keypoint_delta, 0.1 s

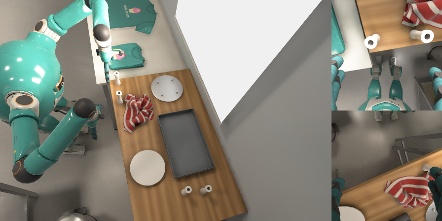R -214 873 402, -3 97 25, 3 -25 97, 126, tips 0 -75 146, 12 74 147, -12 74 147. L -203 872 709, 0 100 0, 4 0 -100, 126, tips 0 75 145, 12 -74 147, -12 -74 147. Base. Camera 1059, 10 87 48, 99 -11 0

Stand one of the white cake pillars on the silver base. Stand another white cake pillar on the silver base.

R522499531502497490495507493 L500500500
